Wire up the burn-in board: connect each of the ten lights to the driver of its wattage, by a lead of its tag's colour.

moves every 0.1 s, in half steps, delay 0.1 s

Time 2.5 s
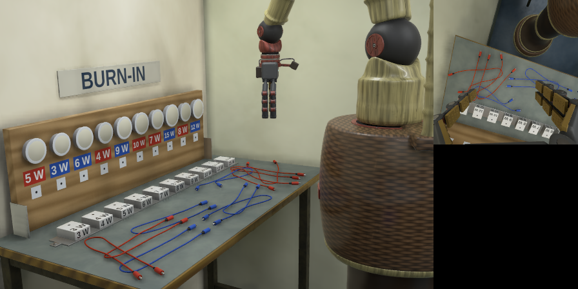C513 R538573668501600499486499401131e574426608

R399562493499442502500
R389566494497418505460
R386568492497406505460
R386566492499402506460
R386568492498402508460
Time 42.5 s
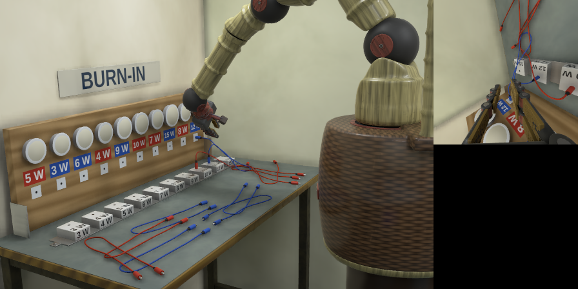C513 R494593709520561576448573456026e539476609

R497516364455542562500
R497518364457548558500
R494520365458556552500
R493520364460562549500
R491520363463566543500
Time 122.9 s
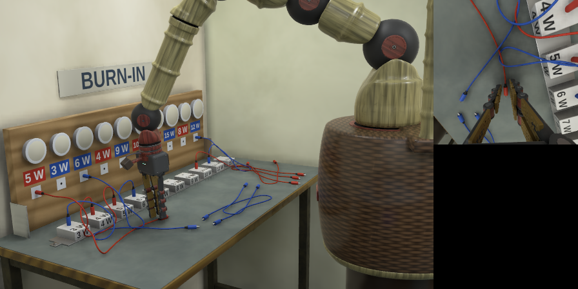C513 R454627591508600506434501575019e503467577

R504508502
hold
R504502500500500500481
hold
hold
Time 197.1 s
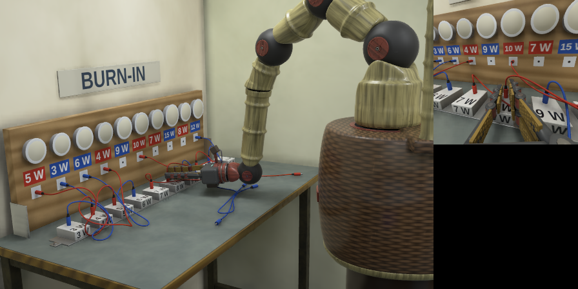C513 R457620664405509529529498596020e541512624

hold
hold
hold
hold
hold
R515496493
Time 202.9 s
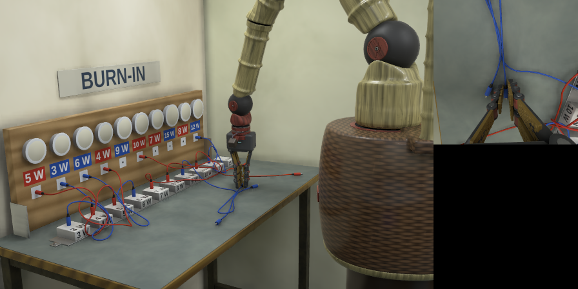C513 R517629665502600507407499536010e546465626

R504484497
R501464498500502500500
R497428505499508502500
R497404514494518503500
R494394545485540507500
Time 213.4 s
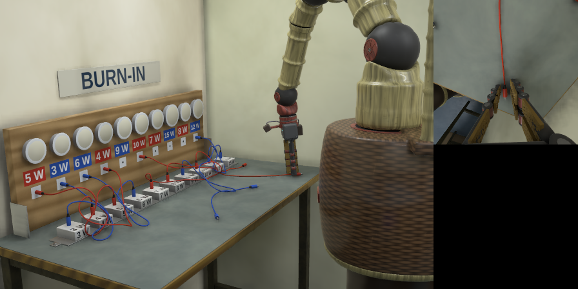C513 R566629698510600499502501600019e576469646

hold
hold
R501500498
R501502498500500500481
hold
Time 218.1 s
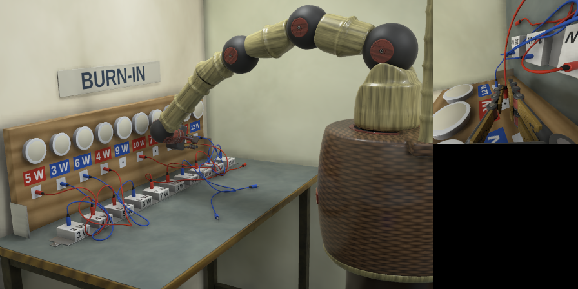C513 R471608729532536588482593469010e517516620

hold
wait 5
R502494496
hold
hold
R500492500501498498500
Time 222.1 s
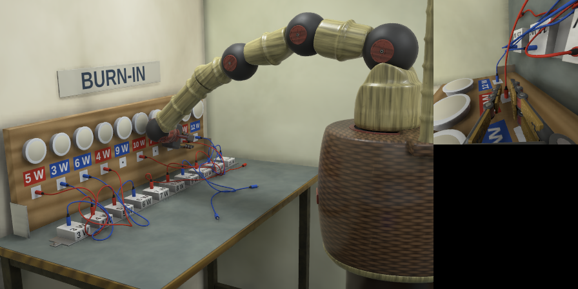C513 R467607732532535588483594469020e516522620

hold
hold
R504494493501492503500
R506492489503484506500
R506486481505478507500
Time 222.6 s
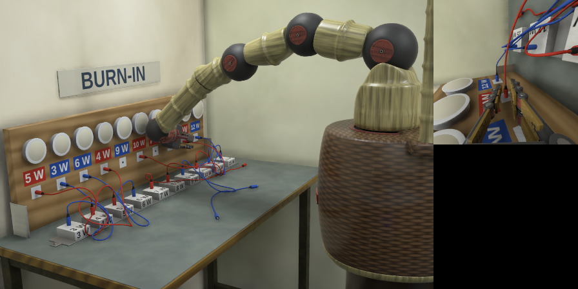C513 R467607732530535589483594469020e516520620

R508482468503478506506
R517460448501484507500
R530438432498490508500
R551430437482508520500
R574440452465530535500
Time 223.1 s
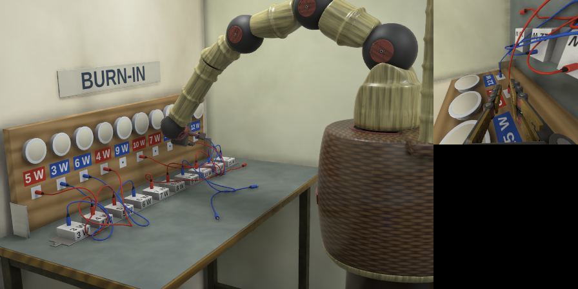C513 R470600722513534593482593468020e521498616

R582460479451548548500
R582486497449558552500
R575506514452562554500
R571518521457564554500
R570524527463568555500
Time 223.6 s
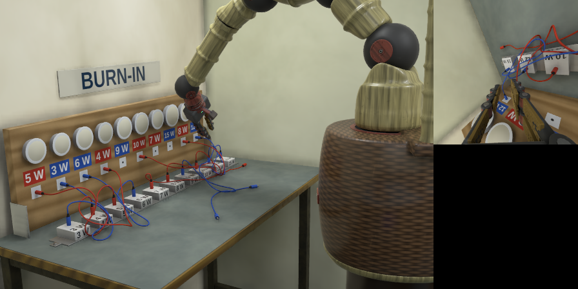C513 R491594717523574563430557457026e535471622

R571528529468570555500
R570534531472574551500
R569536533475576546500
R565542531475578541500
R563548530474576536500
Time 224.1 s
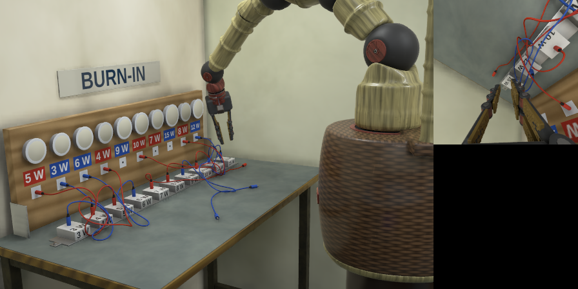C513 R506602724515594531401516500026e546472635

R559556525476564528500
R554562523481546517500
R538560514490524510500
R521546507
R509526500
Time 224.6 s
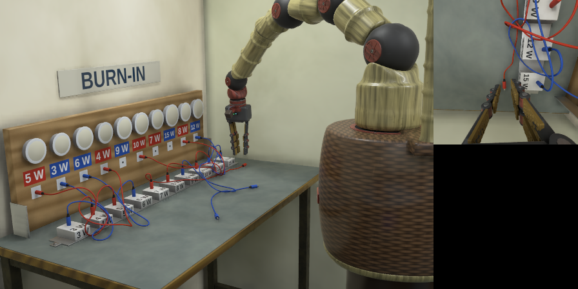C513 R520617731505600508411500546026e557486649

R504512497
hold
hold
hold
hold
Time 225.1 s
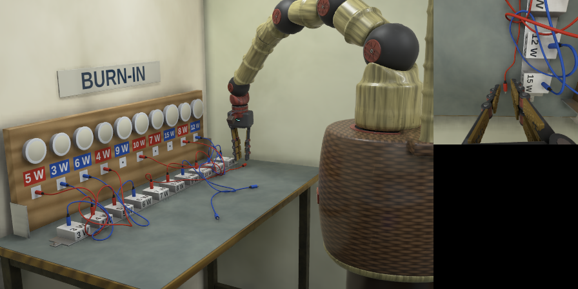C513 R520621732504600508411500546026e557489650

hold
R502496496
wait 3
R502510496500502500493
R500524496
R501532494501502498500
R500528496
R502518496
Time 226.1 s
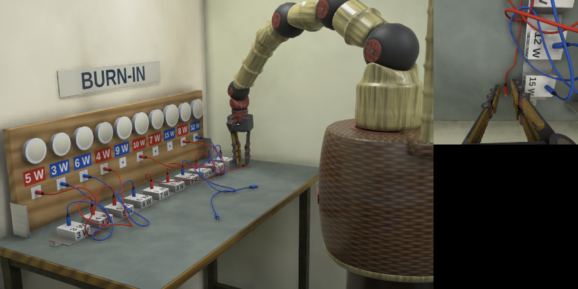C513 R520626731505600508412500547026e556493651

R502510496500500500479
hold
R501502498
hold
hold
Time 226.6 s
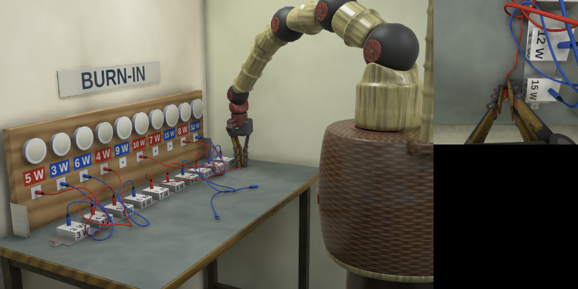C513 R520629731505600508412501547011e556496651

R504486497
R503466495
R500436487503498499500
R500416470504492497500
R498412442507476492500
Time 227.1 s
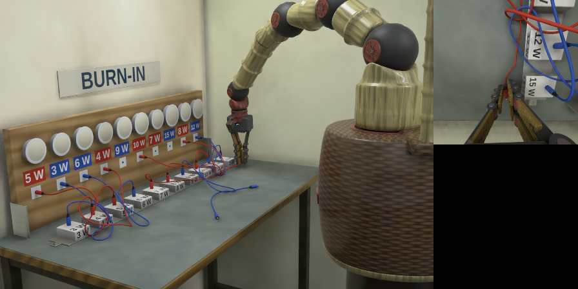C513 R520624731505599509412500547010e556490650

R496418416510460485500
R491434395516446479500
R483444386517436473500
R468454387516430466500
R451454393516430463500
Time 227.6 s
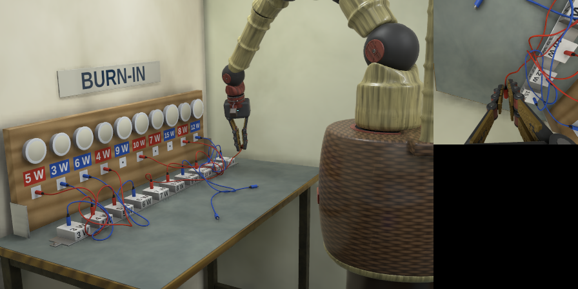C513 R518604707513596526401512505010e551460627

R429458409516434459500
R414462423517438457500
R399470443519444453500
R391476458522448451500
R388482471528452449500
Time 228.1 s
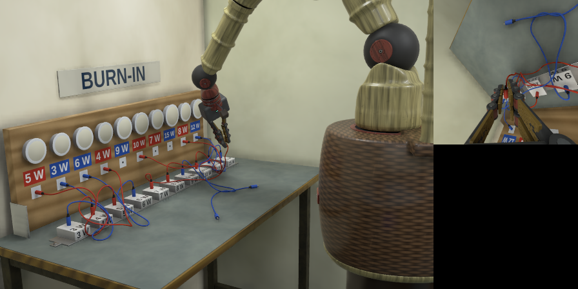C513 R500596688524584548420545461010e538458611

R389486478532456449500
R389494482536462451500
R391504486539468453500
R398524499537476461500
R407542511531482472500
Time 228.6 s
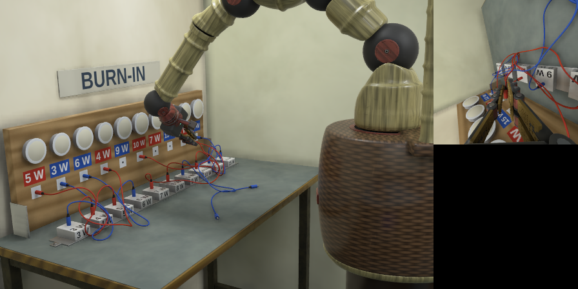C513 R468594683533549580469586460010e511488597

R426554523520488484500
R441554529511492492500
R458538532
R468520526
R481504517
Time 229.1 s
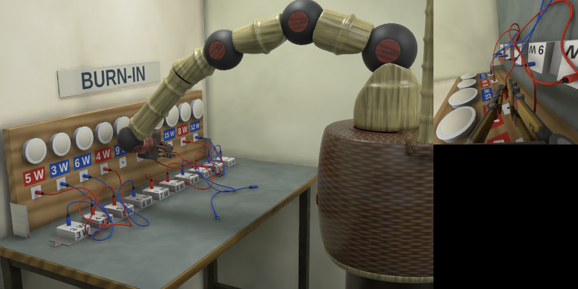C513 R450607689533535588482594470010e504516598

R493500508
R499498502e508542498
R500496500e506540497
R503496499
hold
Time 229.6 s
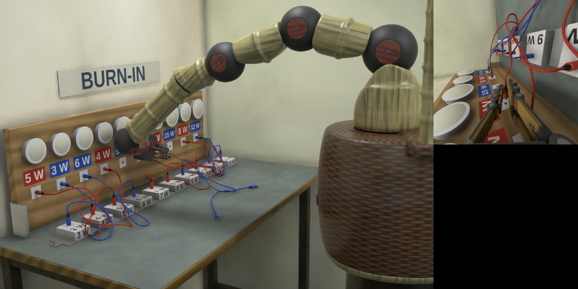C513 R448607691532535588482593469010e505520598

hold
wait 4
R499494497
R496492500499500497500
R492492502
R494494503
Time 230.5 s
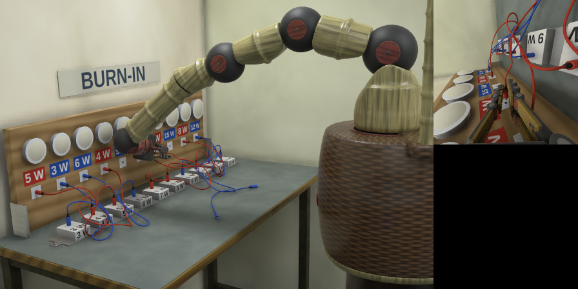C513 R447607691532535588483593469010e505522598

R494494503
R496494503
R495492502
R492490502
R486490504502498501500
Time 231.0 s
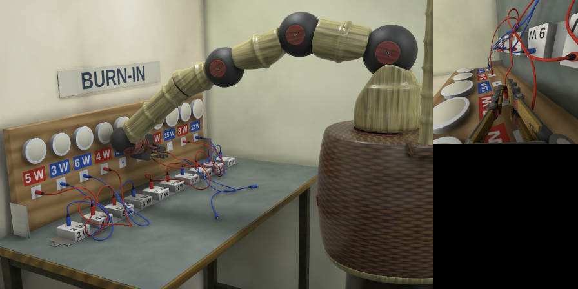C513 R445607692533536587483593468010e505525598

R481490506502496501500
R481488506502494501500
R485488503503494504500
R484488505
hold
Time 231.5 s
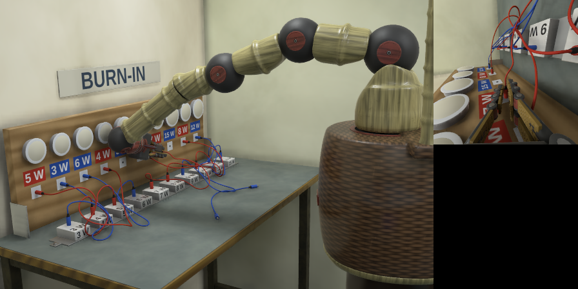C513 R444607693533535588484593469010e504528598

hold
R496492500501496503500
R505494496501498503500
R507496495
hold
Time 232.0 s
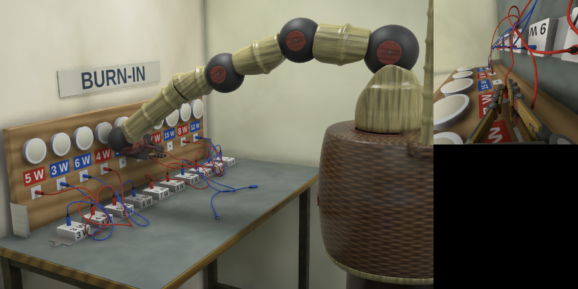C513 R444607693533535588483594469010e504526598

hold
hold
hold
R505494496500500500510
R504494497500502500507
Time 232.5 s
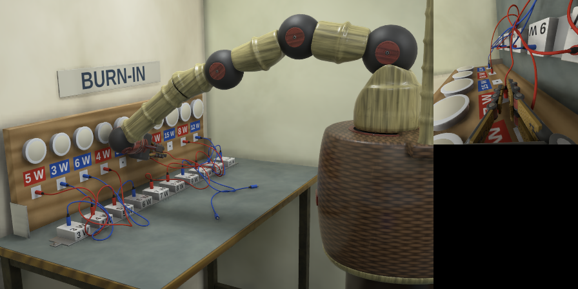C513 R444607693532535588483593469010e504525598

hold
R502496496500500500500
hold
hold
hold
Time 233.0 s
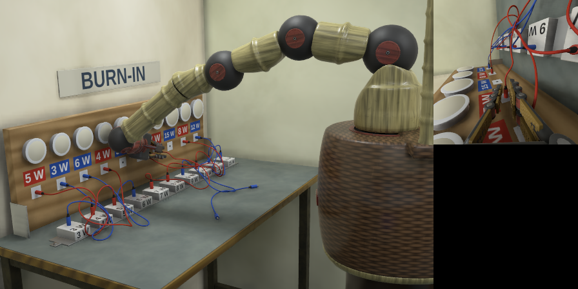C513 R444607693533535588483593469017e504526598

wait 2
R505494496504490502500
R506492489504482505500
R506486476505478507500
R507476463503478506509
R518456446500482504500
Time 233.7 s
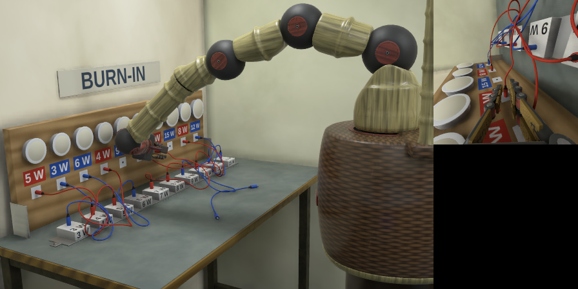C513 R444606691522534591483594469017e506517597

R534434434497490501500
R554430431480494487500
R570444435457496470500
R571458441440490456500
R560476440430482448500
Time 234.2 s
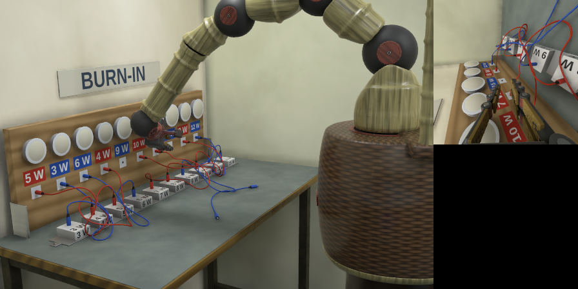C513 R454594676515545588494589456026e513486590

R549490436426470448500
R539502433425458454500
R537508429429450463500
R538512427434446475500
R537514424436442483500
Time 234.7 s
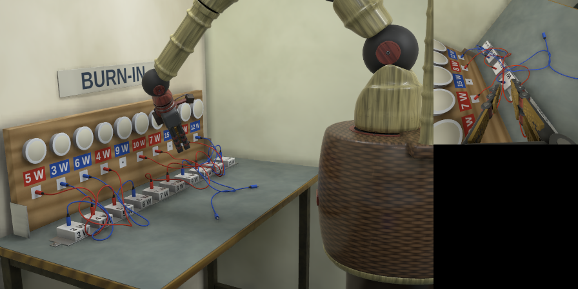C513 R466592659520582554543542420026e523461592

R538516423441438491500
R535520419446438495500
R539524412453436499500
R541526404457432504500
R546528395463432505500
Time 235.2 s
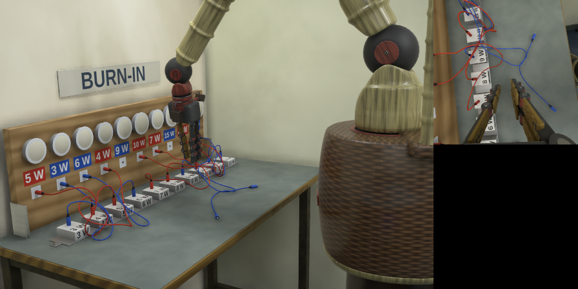C513 R476597639508598517584503445026e531449595

R546530391469432506500
R544536387475434504500e491498491
R542542386479440505500
R537550395485452503500
R536560410490468501500
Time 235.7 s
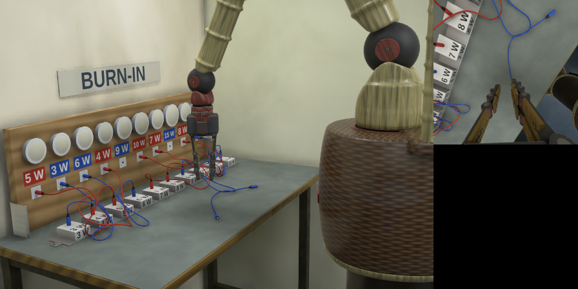C513 R489608609501600494600499504026e532446591

R525558434496484500500
R515550460497494501500
R508536481
R504520493
hold
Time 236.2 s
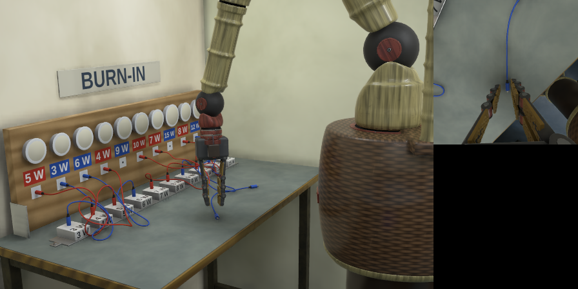C513 R494621596502600491599499515026e527454589

hold
hold
R503498499
hold
R502500501
R501500503
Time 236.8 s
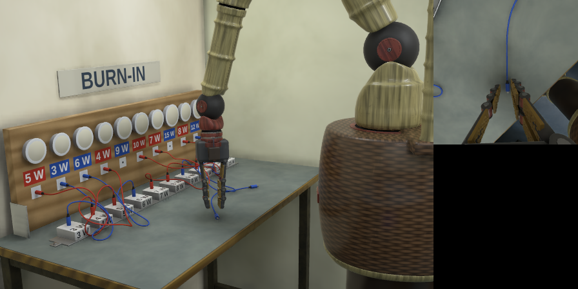C513 R493621596502600491599500515026e527454589

hold
hold
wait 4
R506510501500500500493
R511522504
R512530502
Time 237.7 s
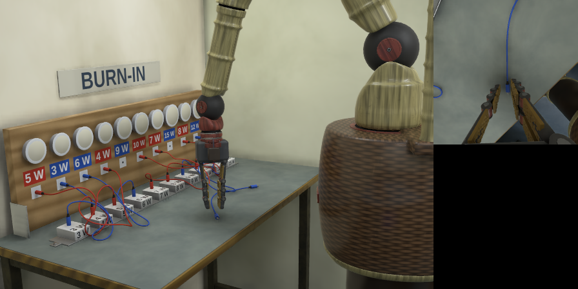C513 R494623597502600491599499515026e526456590

R505526503
R504516502
R503508499
R503502499
hold
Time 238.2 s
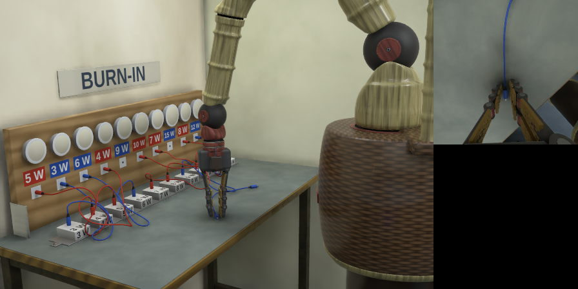C513 R495628597502600491599499515019e525460591

hold
R501500498500500500481
R503502499
hold
hold
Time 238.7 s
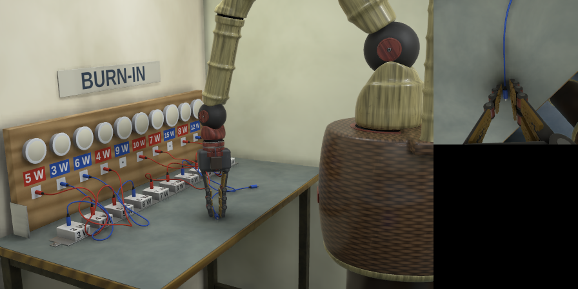C513 R495628597502600491599499514018e525460591

hold
hold
hold
hold
hold
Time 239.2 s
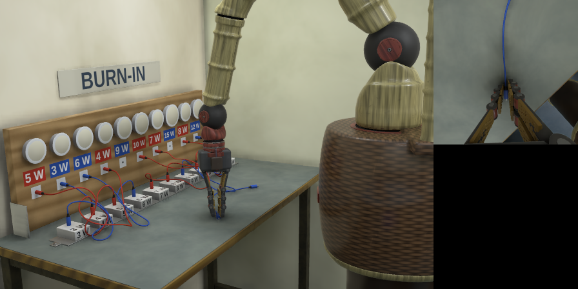C513 R495629597503600491599499514010e525460591

hold
R501484498
R503462499500500500500
R501428503500510500500
R499402506501524503500
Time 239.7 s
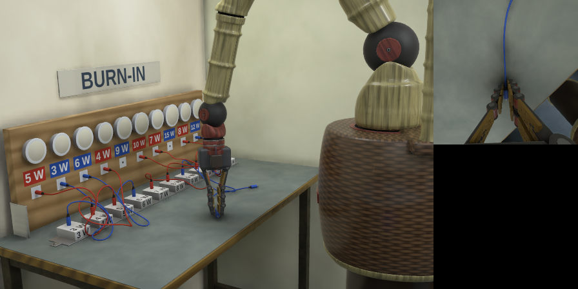C513 R495626597502600491599499514010e526457590

R484388516499552506500
R474392527495576509500
R457410540488592509500
R450430550482596508500
R442450557476594507500
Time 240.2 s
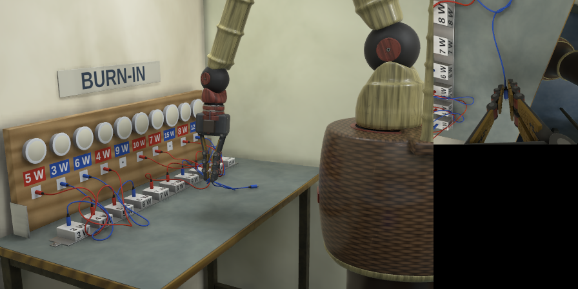C513 R490601602492599490594504465010e540439589

R437462561471592507500
R435474565464590508500
R434482566458586506500
R432486570449582506500
R431490572442576507500
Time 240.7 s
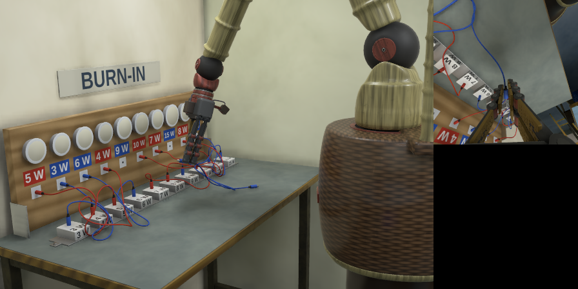C513 R471592620472592474532484407010e541444604

R428492573434570507500
R428494573430562507500
R431500567428550506500
R436506563425540507500
R437516557433530506500
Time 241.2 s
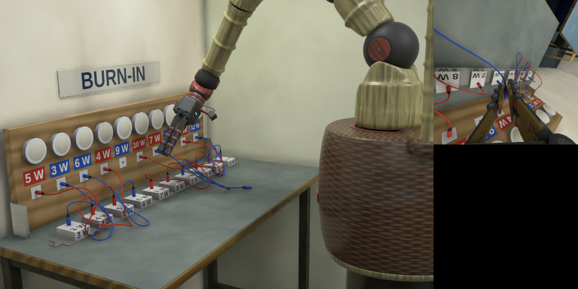C513 R452592639448567447484432429010e537469628

R438526551444518506500
R439534544455510507500
R443544537467506507500
R448554533481504506500
R453548527492502502500
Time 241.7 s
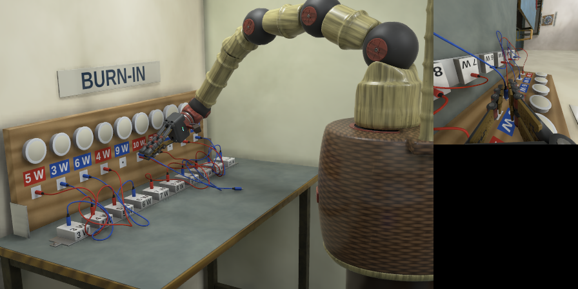C513 R436600652439539431480408466010e532508640

R459530521
R470512513
R482502504
R494498499
hold
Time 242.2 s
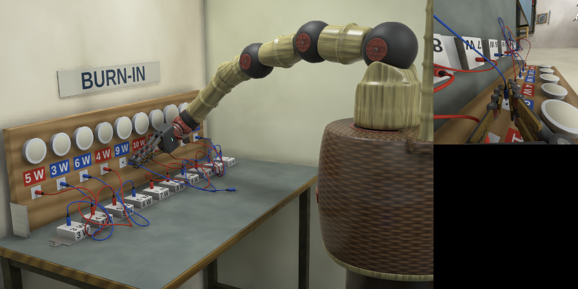C513 R428606657439537430480407468010e530522639

hold
R502498496
hold
hold
hold
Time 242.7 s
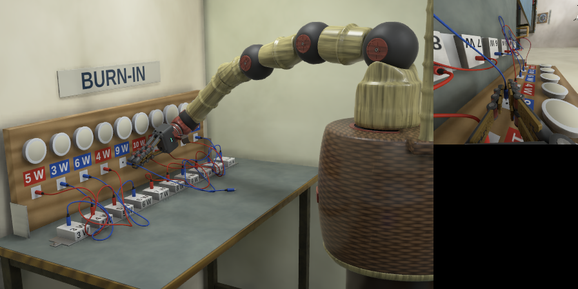C513 R428607657439537430480407468010e530523639

hold
R504492493
Re514546483
R503492495
hold
hold
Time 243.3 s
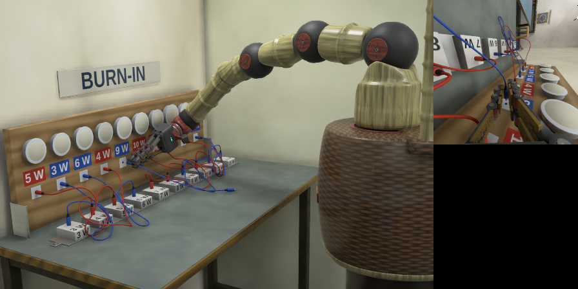C513 R428606657439537430480407468010e530522639

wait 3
R499496497
R496498500
R495498502
R494496503499502502500
R492494502
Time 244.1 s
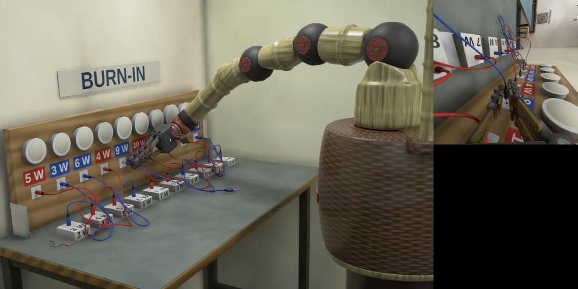C513 R426606658439537430480407468010e530526639

R492494502
R495492502
R494492503
R488490509502504501500
R486488513
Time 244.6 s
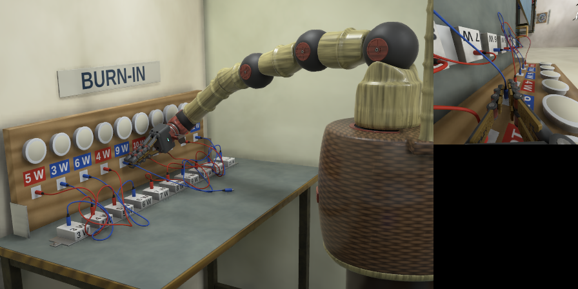C513 R424606659439537430480407468010e530533638

R487488511501506503500
R488488509
hold
R488488509
hold
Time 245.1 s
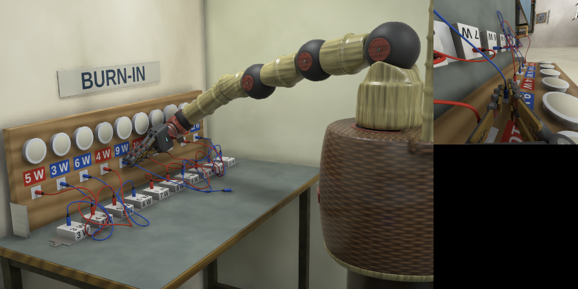C513 R423606659439536430480407469010e531539637

hold
R497492501504504502500
R506494494504502502500
R507494492
hold
